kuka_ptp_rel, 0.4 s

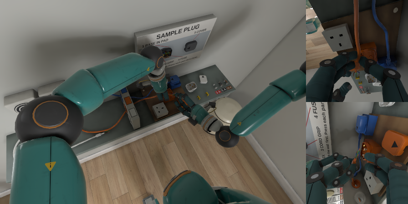R joints 91 59 -124 136 -24 -81 -61, 459 -146 87, 92 26 -30, -25 -20 -95, 29, tips 0 -23 145, 12 23 146, -12 22 146. L joints 106 22 -97 66 -61 60 44, 501 -94 85, -4 -27 -96, 97 -23 2, 2, tips 0 12 145, 12 -5 147, -12 -10 146. Torso joints 482. Base. Camera 212 94 633, 43 -21 -88, -35 -93 5

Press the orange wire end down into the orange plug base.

R: PTP_REL {A1 10.50, A2 10.77, A3 -1.00, A4 3.39, A5 16.94, A6 21.41, A7 -0.42}
R: GRIP(29.9)
L: PTP_REL {A1 3.22, A2 4.11, A3 -5.95, A4 10.02, A5 -6.95, A6 -11.46, A7 20.07}
L: GRIP(0.0)
